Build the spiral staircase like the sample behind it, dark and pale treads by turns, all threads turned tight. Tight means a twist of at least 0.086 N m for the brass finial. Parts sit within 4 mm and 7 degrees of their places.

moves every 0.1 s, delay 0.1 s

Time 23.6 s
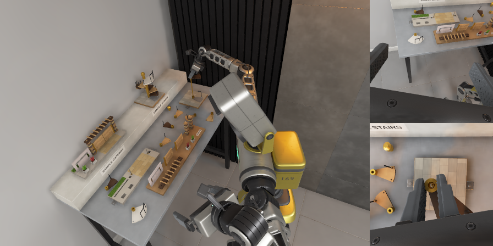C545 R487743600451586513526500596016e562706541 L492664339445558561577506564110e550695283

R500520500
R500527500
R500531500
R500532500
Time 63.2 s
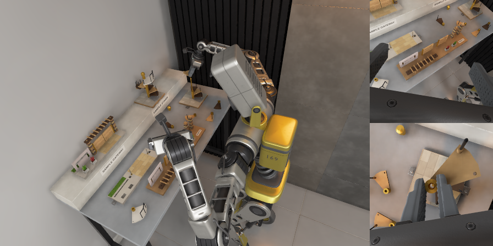C545 R486739600455589498496500600016e574704569 L471664401473558577596506528110e503695327

R500510500
R500510500
R500513500
R500518500
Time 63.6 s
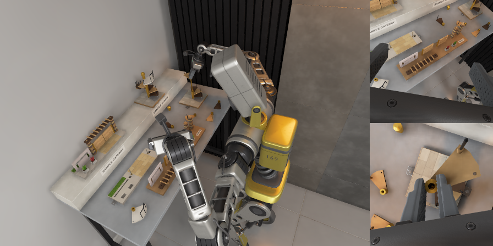C545 R486744600455589498496500600016e575706569 L471664402473558577596506528110e503695327

R500524500
R499526500
R500523500
R500518500
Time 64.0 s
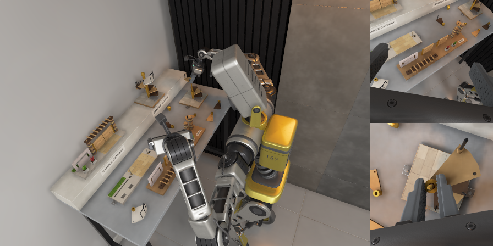C545 R486753600455589498496500600016e575708569 L471664401473558577596506528110e503695327

R500513500
R500510500
R500510500
R500510500
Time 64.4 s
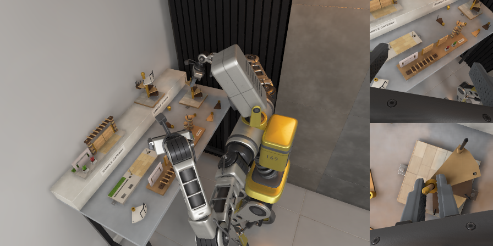C545 R486759600455589498496500600016e576710569 L471664402473558577596506528110e503695327

R500506500
hold
hold
hold
R500506500
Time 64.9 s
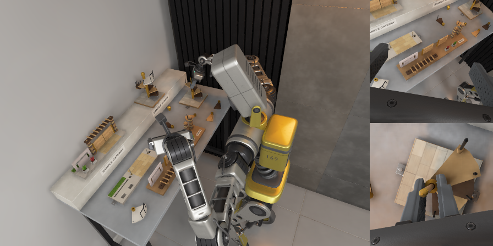C545 R486762600455589498496500600016e576711569 L471664402473558577596506528110e503695327

R500511500
R500513500
R499511500
R500508500
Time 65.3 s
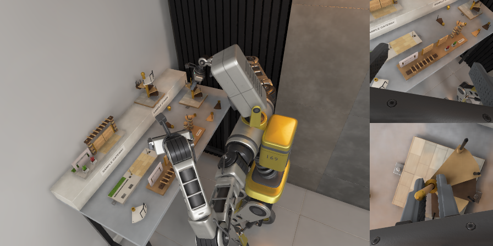C545 R486766600455589498496500600016e576712569 L471664402473558577596506528110e503695327

R500505500501500500518
hold
hold
hold
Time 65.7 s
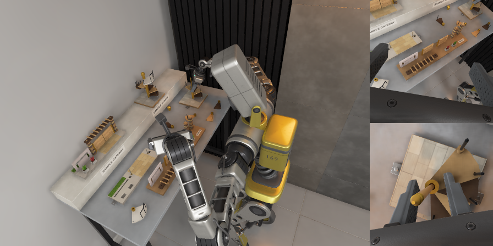C545 R486768600455589499496499600034e575713569 L471664402473558577596506528110e503695327

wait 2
R507492501
R515484499500501500500
R519476490500502500500
R517472478499503499500
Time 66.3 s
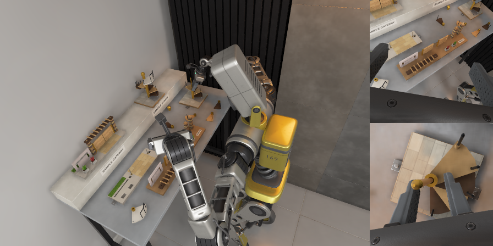C545 R489765600455589499497499600034e579712569 L471664402473558577596506528110e503695327

R507474465499504498500
R496480457500504498500
R487487453500504498500e494493499
R482491453500504498500e485492500
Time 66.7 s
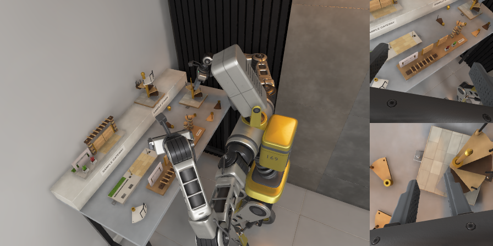C545 R492755586456590501502499600034e586709569 L471664401473558577596506528110e503695327

R477495454499504498500
R474499455499504498500
R471502457499504498500
R470505459500504498500
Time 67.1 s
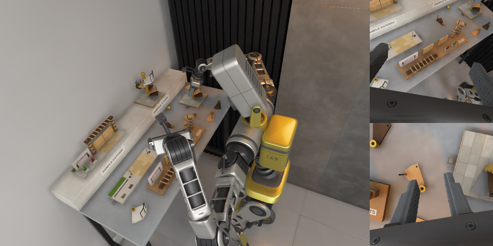C545 R483752567459591504508500600034e577707569 L471664402473558577596506528110e503695327

R468510462500504499500
R466513464499504499505
R465517466499504498500
R465520469500504498500e456503483
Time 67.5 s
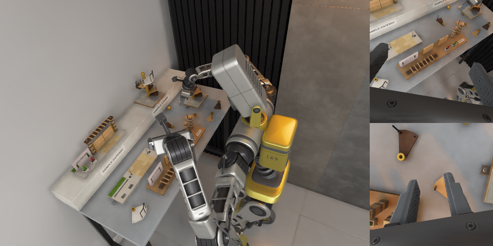C545 R467757549462592505515500599039e554708565 L471664402473558577596506528110e503695327

R466526473500503499500e459506481
R469529479500503499500
R479529486500503499500
R488523493500502500500
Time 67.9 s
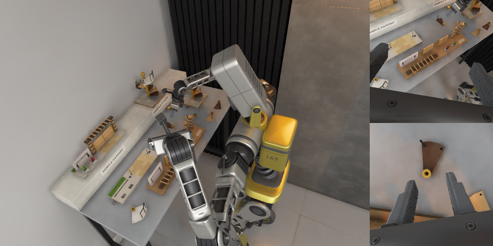C545 R454766539465593507519500598039e541710559 L471664401473558577596506528110e503695327

R496514498
hold
hold
hold
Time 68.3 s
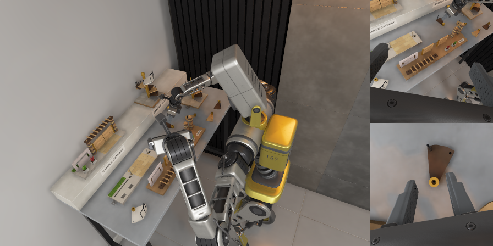C545 R451773537465593508521500598039e538713556 L471664402473558577596506528110e503695327

R501510499500501500500
R502522499499502500500
R502529499
R501528500
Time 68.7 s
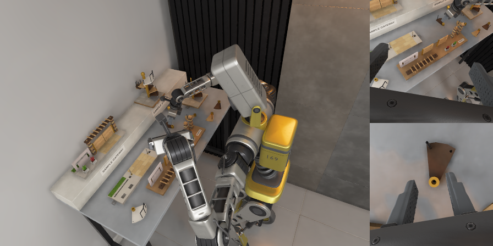C545 R451779537465593508522500597039e538717556 L471664401473558577596506528110e503695327

R501521499
R500514500
R500508500
hold
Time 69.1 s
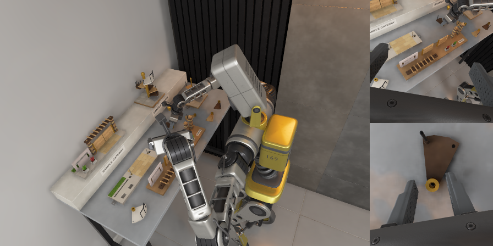C545 R451787537465593508522500597039e537720555 L471664401473558577596506528110e503695327

hold
R500500500500500500461
hold
hold
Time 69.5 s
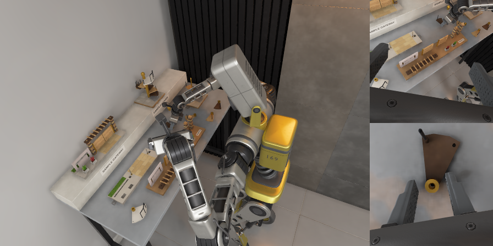C545 R451788537465593508522500597016e537720555 L471664401473558577596506528110e503695327

hold
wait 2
R500489501
R501477503
R505464510500499500500
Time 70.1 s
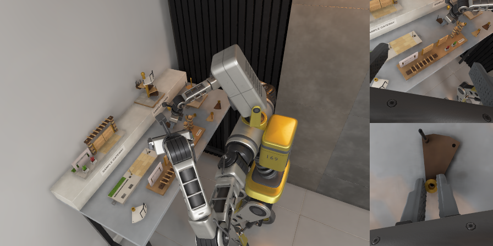C545 R452786537465593508522500597016e538720555 L471664402473558577596506528110e503695327

R511458519500498500500
R514456527500498500500
R517460532500498500500
R518463535500498500500e525481512
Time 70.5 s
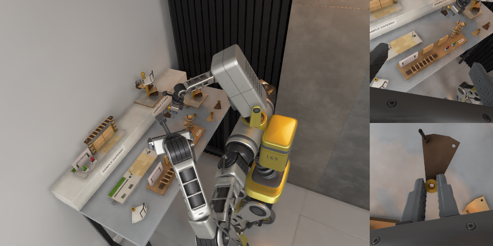C545 R456767546465593507520500598016e547711562 L471664402473558577596506528110e503695327

R519466537500498500500
R520468538
R521470540500498500500
R522473542500498499500
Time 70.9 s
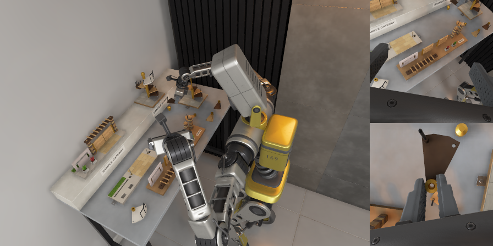C545 R465753561464593506518500598016e558705566 L471664401473558577596506528110e502695327

R522475543500498499500
R522478543500498500500
R522479544500498500500
R524483545500498500500
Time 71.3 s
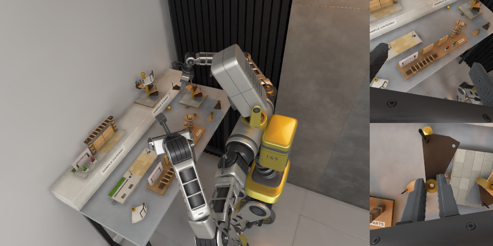C545 R475742580465593504514501599016e566703568 L471664401473558577596506528110e502695327

R523486545
R521490539500499500500
R516494531
R509497517501499500500
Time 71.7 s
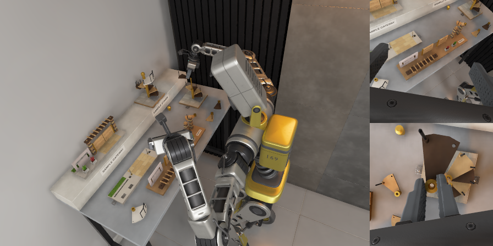C545 R484737596464593503512501599016e569702568 L471664402473558577596506528110e502695327

hold
R500500500
hold
R500502500
